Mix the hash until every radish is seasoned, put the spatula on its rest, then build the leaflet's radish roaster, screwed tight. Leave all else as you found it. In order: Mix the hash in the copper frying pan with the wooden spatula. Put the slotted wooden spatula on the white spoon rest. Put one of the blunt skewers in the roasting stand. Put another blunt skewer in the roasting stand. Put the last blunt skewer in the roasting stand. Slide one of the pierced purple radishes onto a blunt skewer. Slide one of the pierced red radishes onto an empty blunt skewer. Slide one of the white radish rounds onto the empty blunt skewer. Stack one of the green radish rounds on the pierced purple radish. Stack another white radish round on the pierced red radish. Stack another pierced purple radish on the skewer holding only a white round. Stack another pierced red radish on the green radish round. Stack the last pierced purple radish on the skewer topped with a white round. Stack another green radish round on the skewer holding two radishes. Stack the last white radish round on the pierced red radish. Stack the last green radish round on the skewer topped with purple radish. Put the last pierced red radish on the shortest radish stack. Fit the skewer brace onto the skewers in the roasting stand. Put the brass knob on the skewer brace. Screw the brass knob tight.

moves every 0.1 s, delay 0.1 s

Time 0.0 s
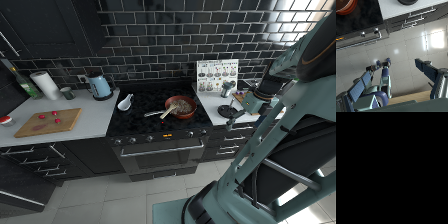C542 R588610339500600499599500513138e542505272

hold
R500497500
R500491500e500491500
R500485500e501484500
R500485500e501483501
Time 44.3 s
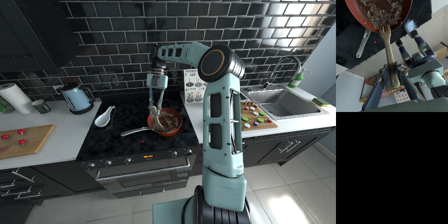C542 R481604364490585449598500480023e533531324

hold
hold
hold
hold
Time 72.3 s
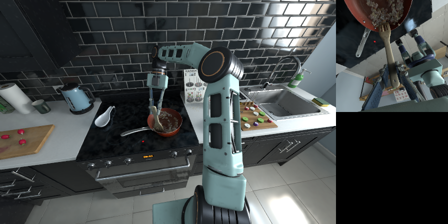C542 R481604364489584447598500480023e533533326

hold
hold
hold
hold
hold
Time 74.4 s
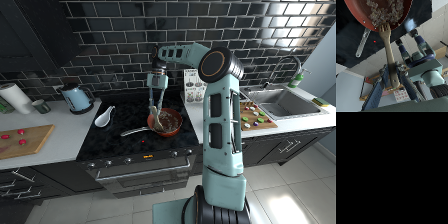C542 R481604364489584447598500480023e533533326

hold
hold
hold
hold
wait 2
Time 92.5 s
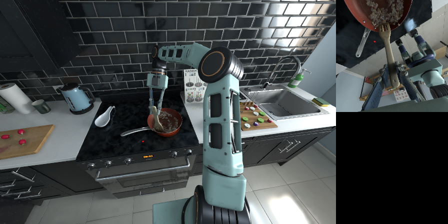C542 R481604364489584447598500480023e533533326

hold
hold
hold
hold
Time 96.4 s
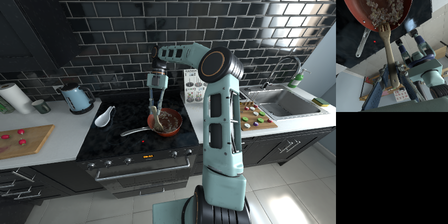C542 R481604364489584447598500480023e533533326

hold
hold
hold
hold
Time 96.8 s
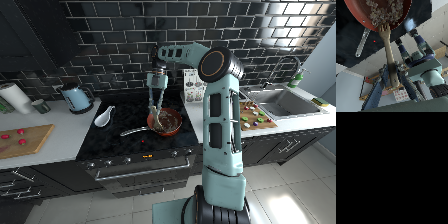C542 R481604364489584447598500480023e533533326

hold
hold
hold
hold
hold
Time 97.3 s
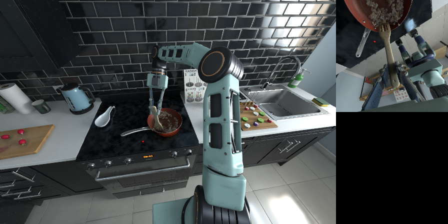C542 R481604364489584447598500480023e533533326

hold
hold
hold
hold
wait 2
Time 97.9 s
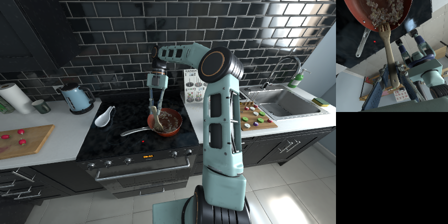C542 R481604364489584447598500480023e533533326

hold
hold
hold
hold
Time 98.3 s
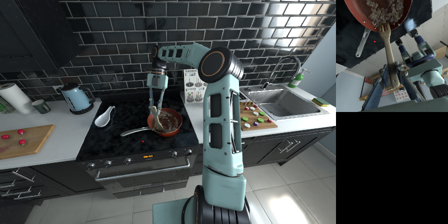C542 R481604364489584447598500480023e533533326

hold
hold
hold
hold
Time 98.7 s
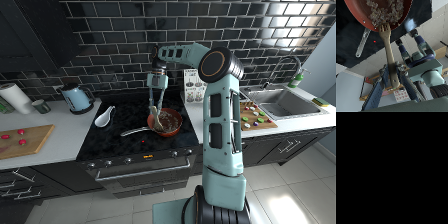C542 R481604364489584447598500480023e533533326

R503493509
R507486516
R508483516502500500500
R506483508506500499500
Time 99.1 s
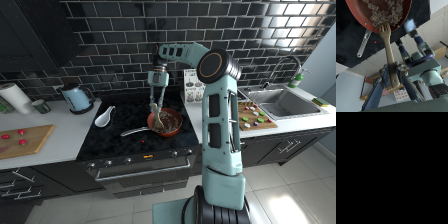C542 R483601368489584447598500480023e533534327

R502482492514500497500
R498484478520499496500
R488490474523499495500
R475498479521499496500e492467450
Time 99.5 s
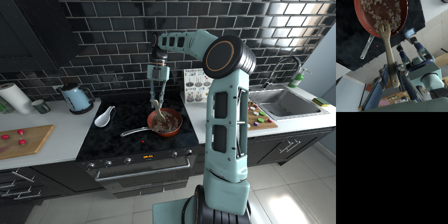C542 R484594365492593464598500480023e533522314

R458506490516499497500e485485475
R445511497513498499500e479498497
R439515500511498499500
R439517500511499499500
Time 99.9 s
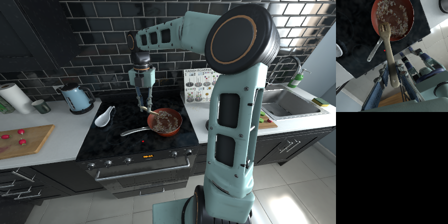C542 R467595360498599489598500483023e527514303

R439517501511499500500
R440517502511498500500
R441518503512498500500
R440520504512499500500
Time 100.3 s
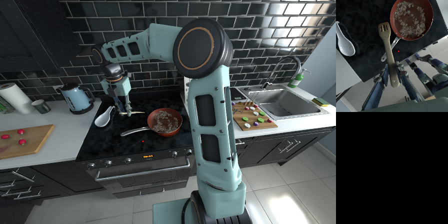C542 R441603361501600505599500485023e512518308

R440520505512499499500e457522510
R439521506512498499500
R440522507512498500500
R441522507512498500500
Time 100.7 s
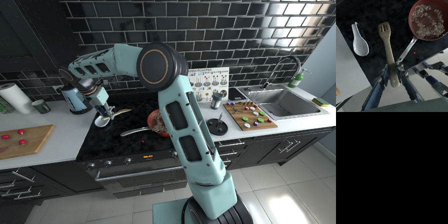C542 R415611363503598522599500488023e493528312

R441523509512498499500
R441525510512499499500
R443530509513499499500
R449535507515498499500
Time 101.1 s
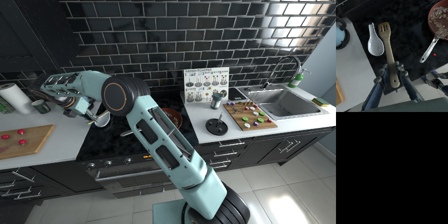C542 R390621366504593537599500490023e469545310

R467545501518498499500
R484552495519499500500e482518485
R496548493515500500500
R500540494510500500500
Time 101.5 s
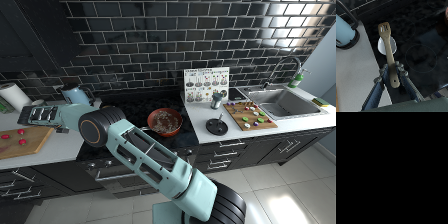C542 R374639366505581559600500492023e453562302

R501532495507500499500
R501525495504500499500
R500514496502500500500
R500505499
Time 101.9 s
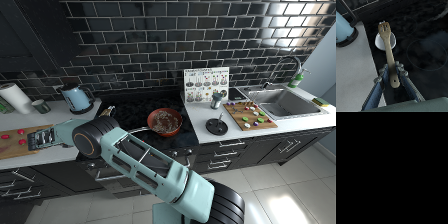C542 R374654364506574568600500492023e449568298

hold
hold
hold
R501502499
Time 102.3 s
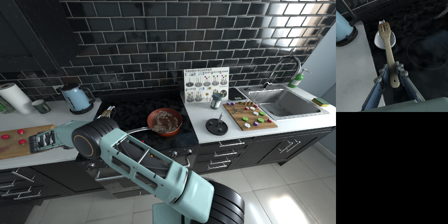C542 R374655363505573568600500492023e449568298

R502504499500500499500
R501505500
R500505500
R500505500
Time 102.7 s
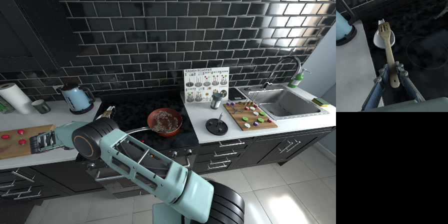C542 R374656363506573568600499492023e449569298

R500505500
R500505500
R500506500
R500500500500500500500
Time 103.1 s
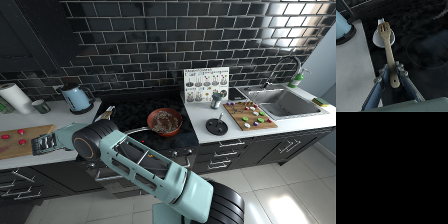C542 R374659363506573568600499492023e448570297

R500499500499500500500
hold
hold
hold
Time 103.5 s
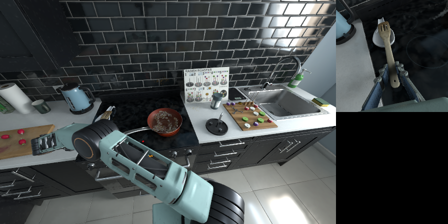C542 R374658363506573568600499492023e448570297

hold
R500500500500500500513
hold
hold
hold
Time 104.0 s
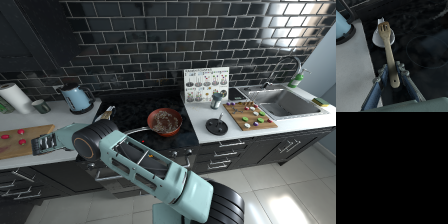C542 R374659363506573568600499492033e448570297

R500499500
R500492494
R499483488
R500468484
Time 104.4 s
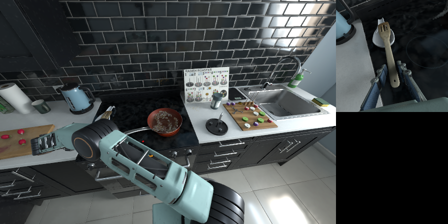C542 R374657362506573568600499492036e448569297

R503456485499500500500
R519456492495499500500
R540465501491498500500
R554476507488498499500e548447522
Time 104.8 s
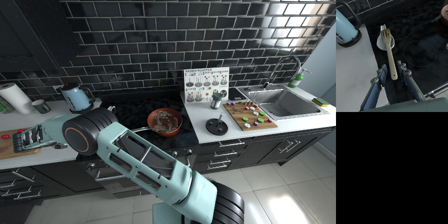C542 R377641357505575566600500493036e454554296

R560483509487497499500e553453522
R560487509487497499500e554460518
R561487510487497499500
R560487510486497499500
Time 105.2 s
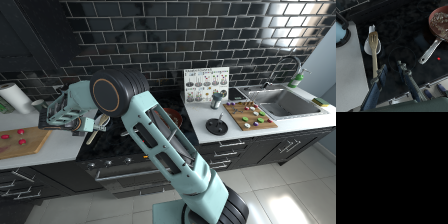C542 R401632359502585553600499498036e476532303

R560487510486497499500
R560487510487497499500
R560486510487497499500
R561486510486497498500e546488504
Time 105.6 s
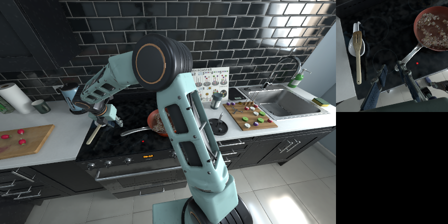C542 R427626363500593536600499503036e498520305

R560487510486497498500e543492504
R561487511487497499500e540494502
R559487510487497499500
R555488509488497499500
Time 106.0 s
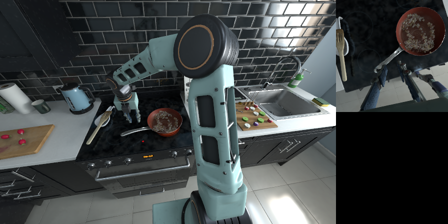C542 R453620367500598518600499508036e517516305

R548490508489497499500
R537492507492498499500
R525494505494499500500
R513497502
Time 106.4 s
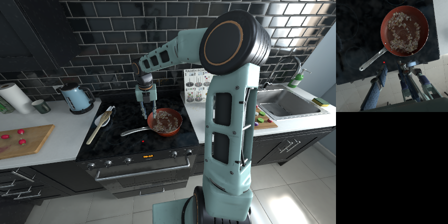C542 R474616370500600503599500513036e527515305

R505499501499500499500
hold
hold
hold
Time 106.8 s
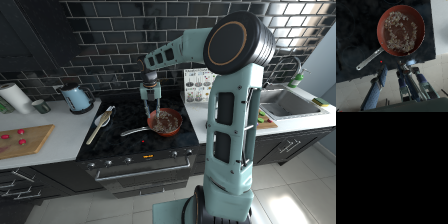C542 R477615370500600500599500513036e529515305

B500499500
B500497500
B501495500
B501492500
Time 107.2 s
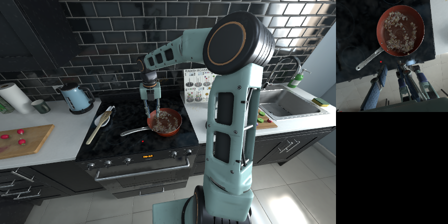C542 R477615371500600500599500513036e528515305

B501490500
B502488500
B502485500
B502483500
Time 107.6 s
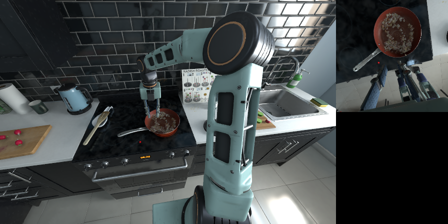C542 R477615371500600500599500513036e528515305

B502481500
B503479499
B503477499
B503475500
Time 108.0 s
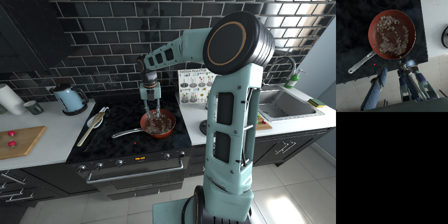C542 R477615371500600500599500513036e527515305

B503473500
B504471500
B504469500
B504468500
